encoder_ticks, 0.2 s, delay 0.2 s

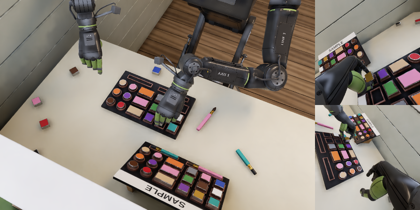R joints 82 69 -83 108 84 -53 4, 493 -271 123, 0 0 -100, 82 57 1, 26, tips 15 18 124, 15 75 125, 6 44 74, -10 40 66, -22 39 59. L joints 49 17 -58 98 15 -81 63, 554 6 49, 14 -14 -98, -99 -2 -14, 14, tips 15 -26 124, 15 -66 125, 6 -45 62, -10 -42 56, -22 -42 51. Torso joints 377. Base. Camera 1008 226 965, -47 -24 -85, -45 89 0
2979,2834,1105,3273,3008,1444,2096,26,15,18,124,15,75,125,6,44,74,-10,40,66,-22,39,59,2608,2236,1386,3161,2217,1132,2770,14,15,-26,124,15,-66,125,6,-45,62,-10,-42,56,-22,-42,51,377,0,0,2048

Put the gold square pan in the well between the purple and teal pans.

2979,2834,1105,3273,3008,1444,2096,26,15,18,124,15,75,125,6,44,74,-10,40,66,-22,39,59,2593,2241,1381,3154,2209,1155,2768,0,16,-37,121,16,-56,122,6,-45,62,-10,-42,57,-21,-41,52,377,0,0,2048
